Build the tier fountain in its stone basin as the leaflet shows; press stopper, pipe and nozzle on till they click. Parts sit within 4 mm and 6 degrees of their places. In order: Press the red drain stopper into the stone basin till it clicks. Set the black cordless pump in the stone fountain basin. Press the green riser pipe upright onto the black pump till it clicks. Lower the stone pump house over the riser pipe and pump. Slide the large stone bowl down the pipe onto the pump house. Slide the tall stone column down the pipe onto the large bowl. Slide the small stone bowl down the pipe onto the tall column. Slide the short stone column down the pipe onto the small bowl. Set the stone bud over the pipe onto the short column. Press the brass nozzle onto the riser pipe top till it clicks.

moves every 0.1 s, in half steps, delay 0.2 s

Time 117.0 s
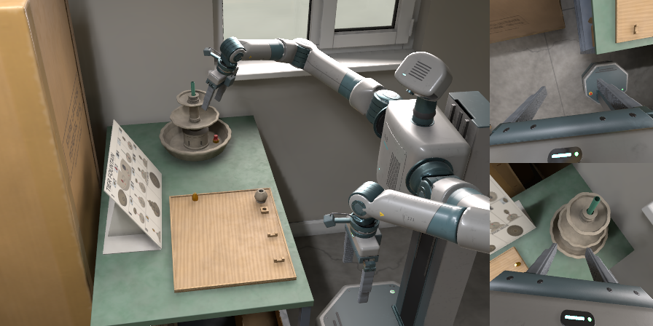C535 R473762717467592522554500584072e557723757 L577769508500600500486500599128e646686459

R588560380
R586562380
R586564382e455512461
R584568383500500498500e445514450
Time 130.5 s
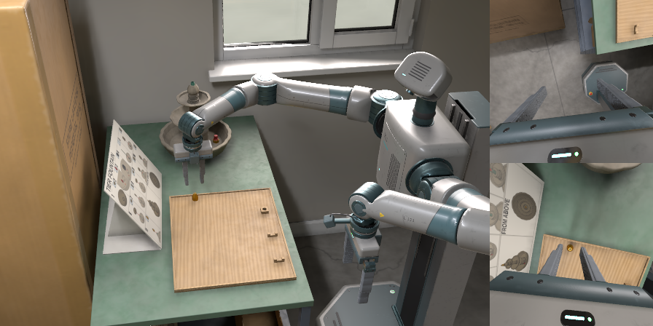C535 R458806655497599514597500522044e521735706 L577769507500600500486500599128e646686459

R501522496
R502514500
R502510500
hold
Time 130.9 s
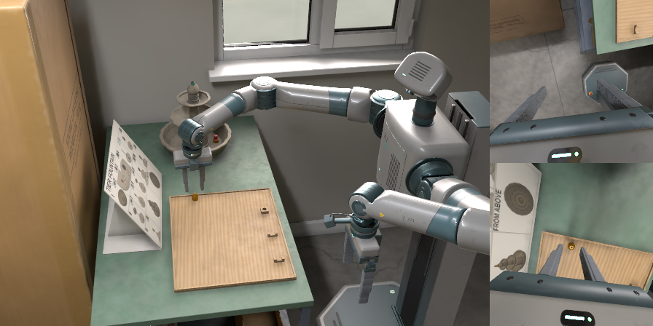C535 R458810654497599513598500521044e521738704 L577769507500600500486500599128e646686459

hold
hold
hold
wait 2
R501500504
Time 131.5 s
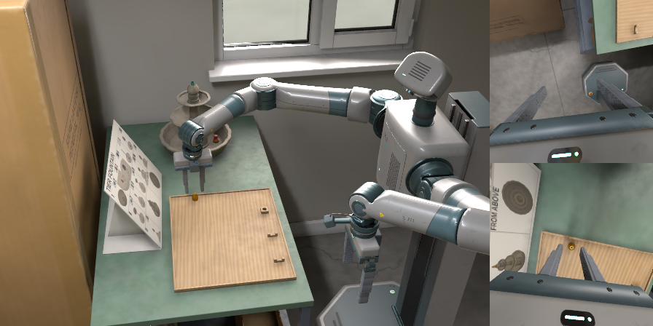C535 R458811654497599513598500522044e521738704 L577769507500600500486500599128e646686459

hold
hold
R503498504
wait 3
R503516504
R503534504
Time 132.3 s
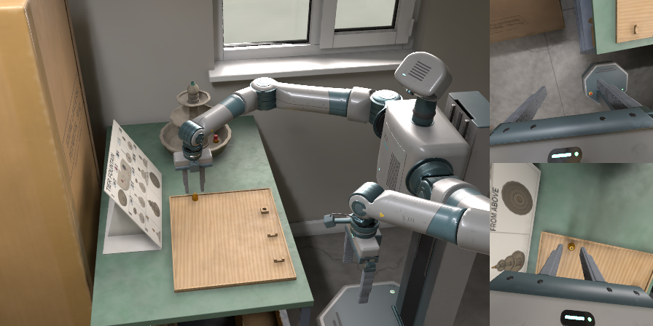C535 R458811654497599513598500522044e521738705 L577769507500600500486500599128e646686459

R503548506
R503548504500500502500
R503538504
R502526502
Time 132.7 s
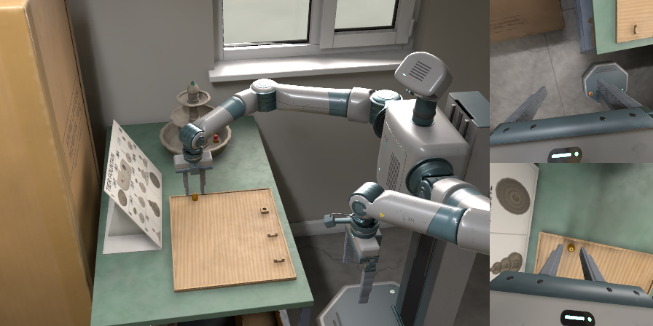C535 R458816655497599513598500522044e521742705 L577769507500600500486500599128e646686459

R503514504
hold
hold
R502498502500500500460
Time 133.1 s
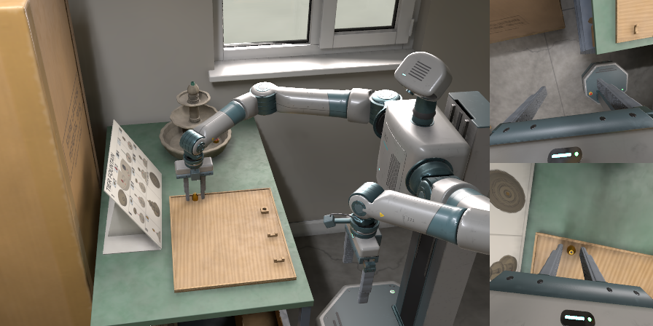C535 R458821655497599514598500522044e522743705 L577769507500600500486500599128e646686459

R502498502500500500460
R502498502500500500461
hold
hold
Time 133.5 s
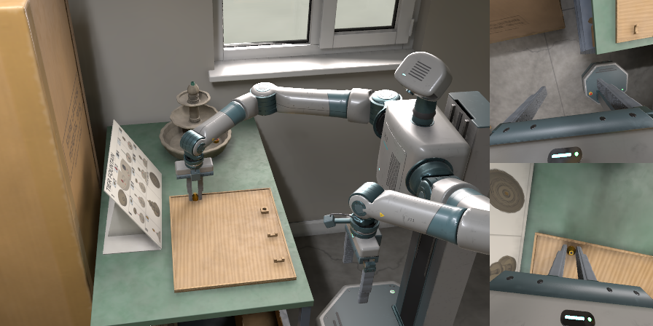C535 R458821655497599514598500522021e522743705 L577769507500600500486500599128e646686459

hold
R500480502
R501458506
R499426518
R500402535500498500500
R499386555500492500500
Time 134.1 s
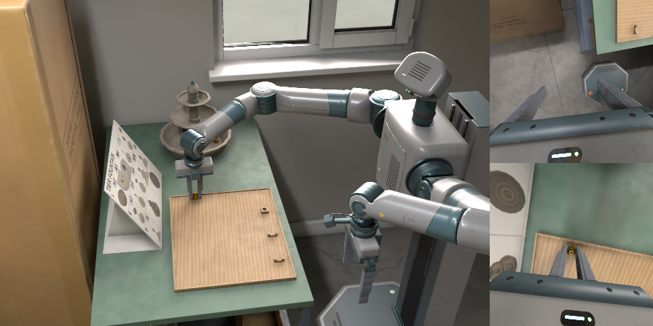C535 R458818655497599514598500522021e522741706 L577769507500600500486500599128e646686459

R500378571500486498500
R500378583500482498500
R497380592500480498500
R496384598500480500500e527440552
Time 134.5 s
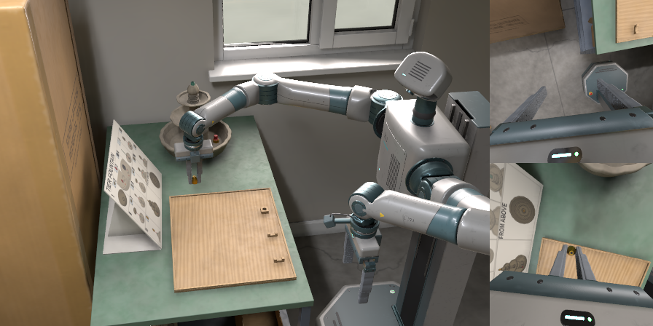C535 R458801663496599513597501526021e524732713 L577769507500600500486500599128e646686459

R497386602500478500500e529440550
R497390604500478500500
R497392606500478500500
R496396610500480500500
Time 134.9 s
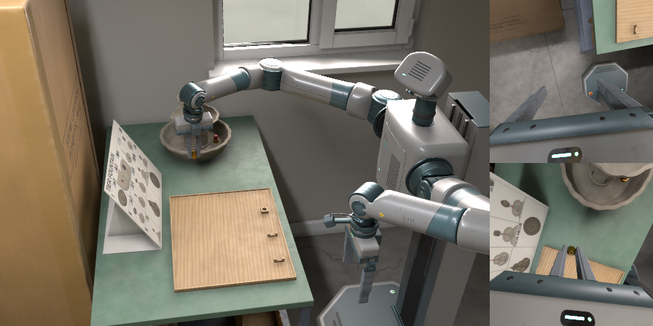C535 R457783678495599513593500537021e529723722 L577769508500600500486500599128e646686459

R496400612500480500500
R497402614500480500500
R497404616502478502500
R498408620502478502500
